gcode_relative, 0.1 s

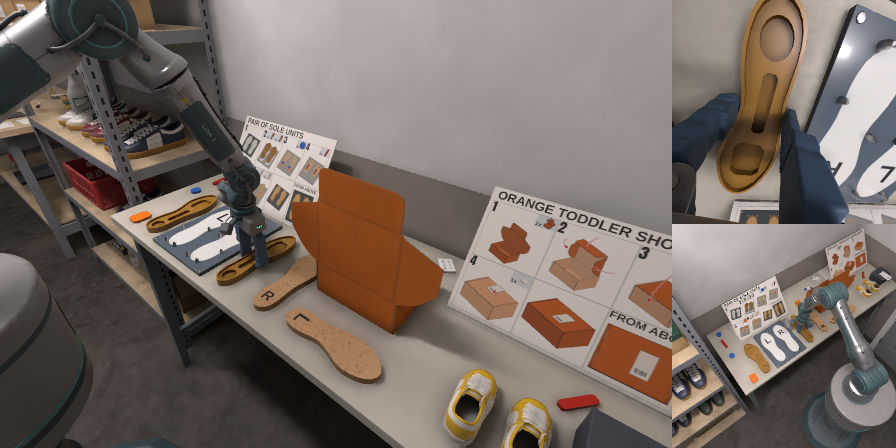R 540 -223 24, 4 11 -99, 34 93 11, 55. Base. Camera -75 -730 613, 78 31 -54, 37 -93 1

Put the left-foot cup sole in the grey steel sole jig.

G91 G1 X0.0 Y0.0 Z0.0 A0.0 B0.0 C0.0 S35.3
